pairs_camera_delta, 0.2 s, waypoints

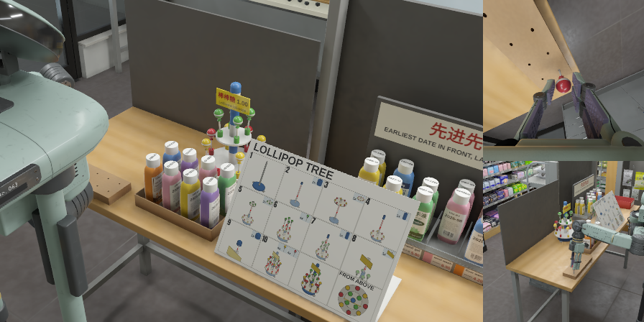R -551 -36 1567, -28 71 64, -85 12 -51, 31. Base. Camera 946, 4 -83 -55

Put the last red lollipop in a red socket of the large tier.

position x=+0 y=+2 z=+1 rotation rx=+0.1 ry=+0.0 rz=+0.0 grip=-13 | base forward=+0 left=+0 turn_left=+0.0
